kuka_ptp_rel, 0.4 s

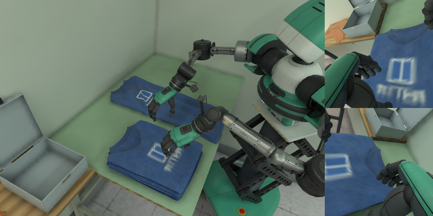R joints 83 43 -74 103 53 -70 57, 578 -92 144, 0 11 -99, 99 11 1, 65, tips 15 7 125, 21 87 125, 4 86 125, -13 87 122, -28 89 109. L joints 82 41 -74 102 52 -71 56, 576 83 139, 0 -10 -99, -99 13 -1, 64, tips 15 -7 124, 21 -87 126, 4 -86 125, -13 -87 122, -28 -89 109. Torso joints 233. Base. Camera 838 597 792, -27 -73 -63, -96 29 8

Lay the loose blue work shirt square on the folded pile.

R: PTP_REL {A1 -0.08, A2 0.10, A3 0.00, A4 -0.01, A5 0.00, A6 0.13, A7 -0.06}
L: PTP_REL {A1 0.03, A2 -0.09, A3 -0.02, A4 -0.04, A5 -0.03, A6 -0.06, A7 0.03}
SET_base({forward 3.6, left 17.8, turn_left -8.84})
